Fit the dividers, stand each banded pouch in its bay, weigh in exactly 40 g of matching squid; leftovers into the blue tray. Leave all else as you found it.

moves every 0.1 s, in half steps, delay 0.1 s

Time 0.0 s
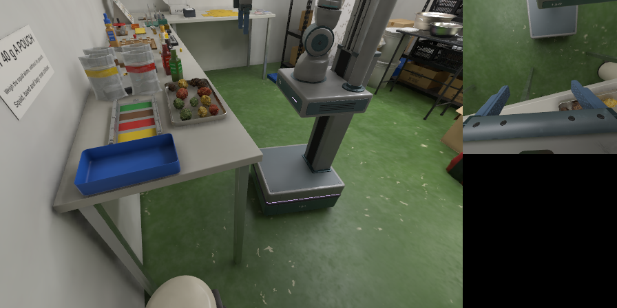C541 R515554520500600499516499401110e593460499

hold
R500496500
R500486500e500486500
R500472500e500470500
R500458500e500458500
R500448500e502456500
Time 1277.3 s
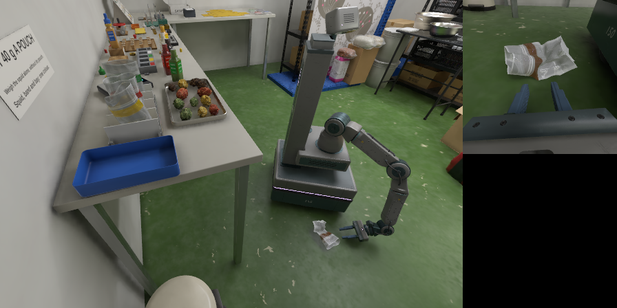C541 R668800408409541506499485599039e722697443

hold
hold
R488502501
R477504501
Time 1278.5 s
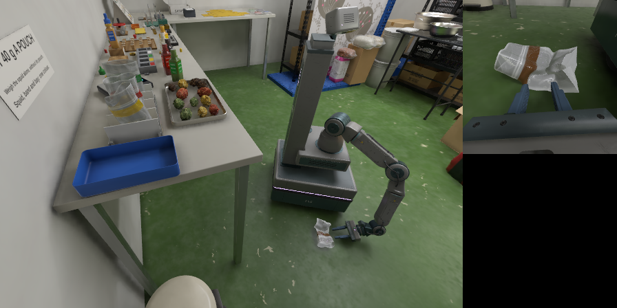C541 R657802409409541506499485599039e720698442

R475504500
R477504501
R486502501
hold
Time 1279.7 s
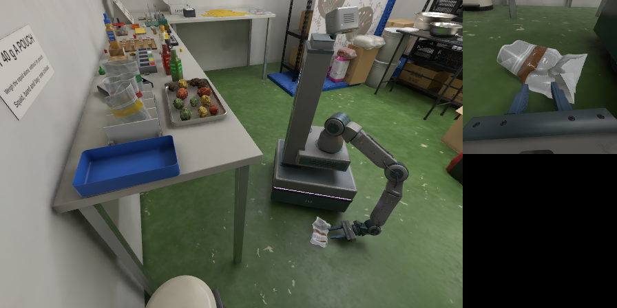C541 R652803410409541505499485599039e719699441

hold
hold
hold
hold
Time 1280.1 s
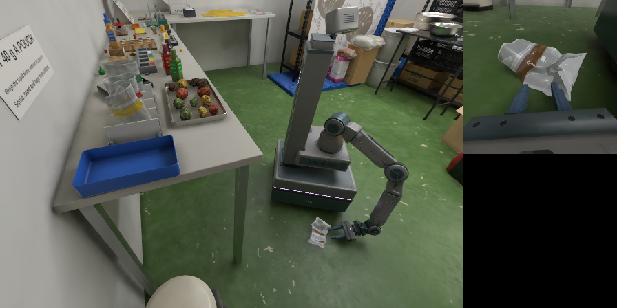C541 R652803410409541505499485599039e719699441

hold
hold
hold
hold
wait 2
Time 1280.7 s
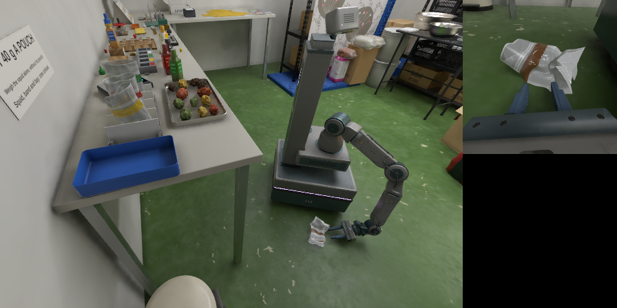C541 R652803410409541505499485599039e719699441

hold
hold
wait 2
R518486492499502497500
R535474485498502495500
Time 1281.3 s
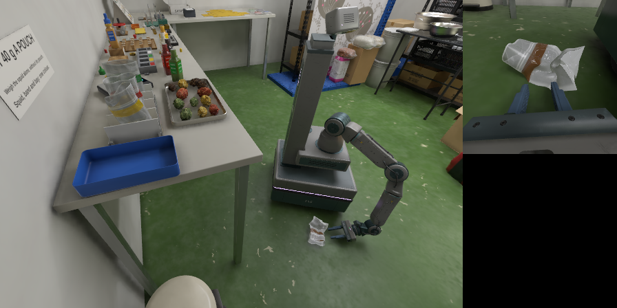C541 R652803410409541505499485599039e719699441

R547466480497502494500
R546466482497500494500
R547464480497502494500
R550462483497502494500
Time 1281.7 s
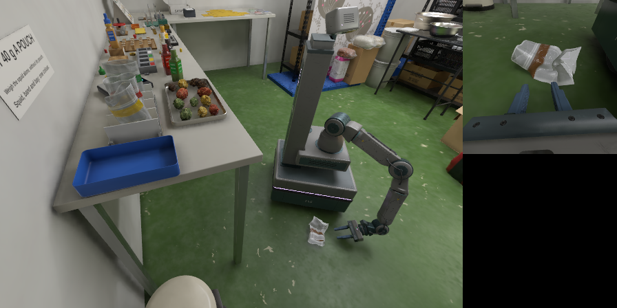C541 R660797406411544505499486599039e721692440

R560452489494506490500
R575440495492508485500
R585430498490510481500
R589426502489510483500
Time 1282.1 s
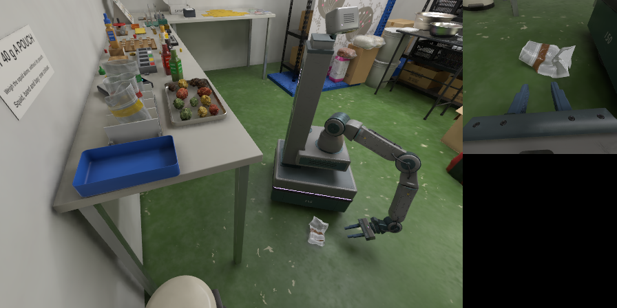C541 R672787404414551506502490600039e725679440

R589424502489512483500
R589426502492512482500
R577434500492510485500
R561448501493508487500
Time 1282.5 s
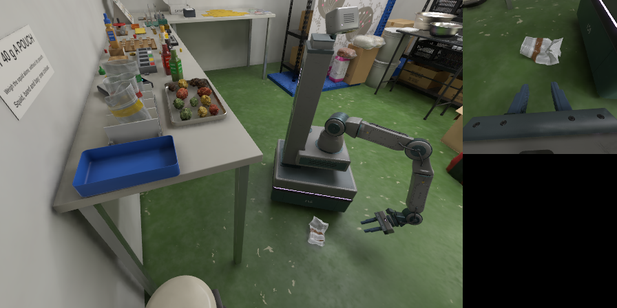C541 R690772404422562508508497600039e728660444

R533472502
R513490500
R502500501500500500500
hold
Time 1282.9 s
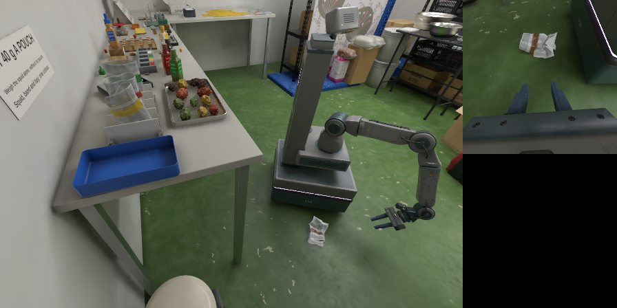C541 R699765404426567509512500599039e728653446

hold
hold
hold
R518496526500502500500
R541492554499502497500
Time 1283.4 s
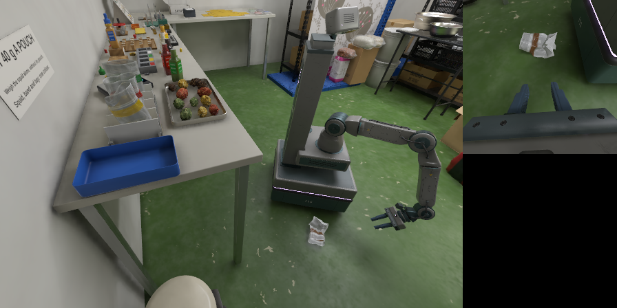C541 R699765404426567509512500599039e728653446

R562486579498504495500
R567484586498504495500
R571482592500504496500
R572482595500504496500
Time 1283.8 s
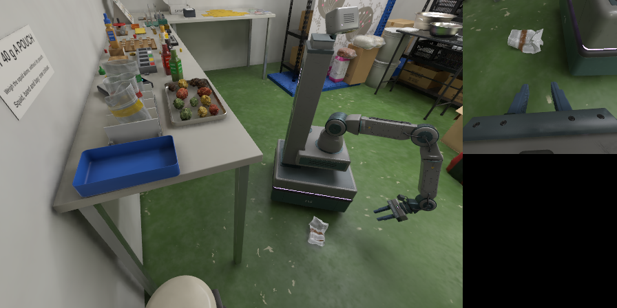C541 R709763418428569510514501599039e733647454

R570484594501506494500
R568484593499506493500
R564486596498506495500
R562486601500504496500
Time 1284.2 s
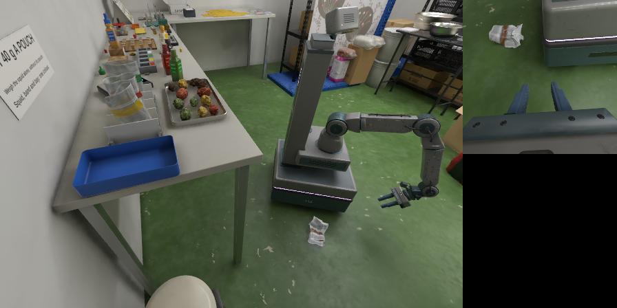C541 R723759437431572512517500599039e737641464

R556490603500504496500e518482560
R553490605500504496500e517482561
R548492610
R542492609
